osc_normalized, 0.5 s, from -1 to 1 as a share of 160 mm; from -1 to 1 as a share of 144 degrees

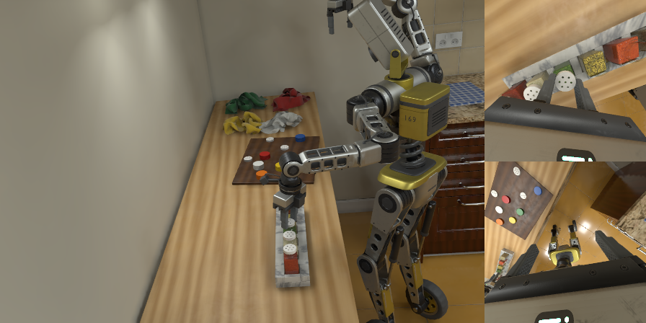R 390 -106 518, 0 0 -100, 0 -100 0, 110. L -13 665 121, 12 3 -99, 16 -99 -1, 37. Base. Camera -936 1505 974, 72 -54 -45, -64 -75 -13

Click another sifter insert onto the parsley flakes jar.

[0.000, 0.000, 0.000, 0.000, 0.000, 0.000, -1.00, 0.002, 0.003, -0.010, 0.000, 0.000, 0.000, 0.51, 0.000, 0.000, 0.000]
